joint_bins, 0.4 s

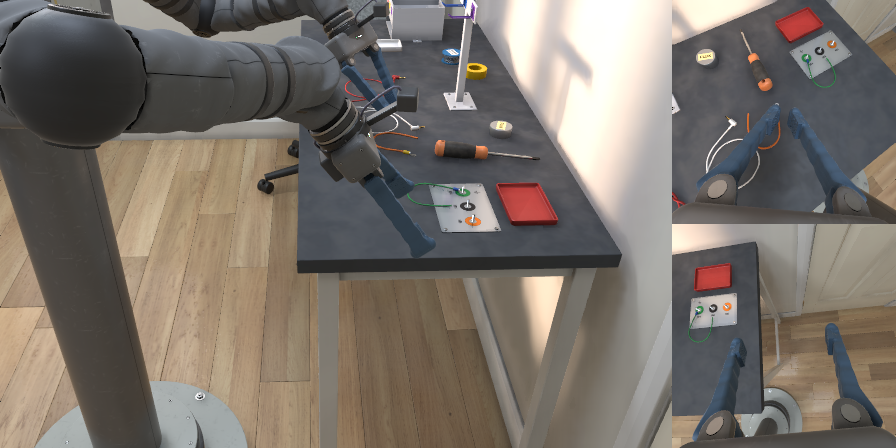R joints 104 51 -120 121 -149 67 62, 579 -219 139, 59 6 -81, 10 -99 0, 124. L joints 28 44 -30 116 -156 85 -22, 579 204 99, 54 -35 -76, -61 -79 -7, 13. Camera 475 -961 655, 0 81 -58, 100 0 1

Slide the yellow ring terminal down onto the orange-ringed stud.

148 198 119 139 177 98 30 255 136 124 106 105 126 112 153 27
